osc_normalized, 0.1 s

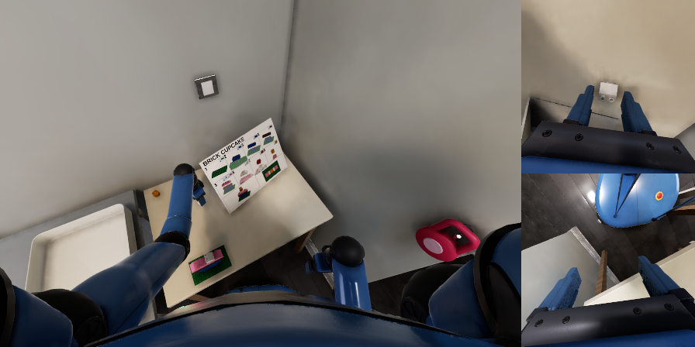R 216 -224 169, 0 0 -100, 0 100 0, 94. L 572 268 47, 0 0 -100, 68 74 -1, 45. Base. Camera 103 -4 904, 58 -3 -82, -6 -100 0

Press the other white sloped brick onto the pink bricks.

[0.000, 0.000, 0.000, 0.000, 0.000, 0.000, -1.00, 0.003, 0.003, 0.000, 0.000, 0.000, 0.000, 0.03, 0.000, 0.000, 0.000]
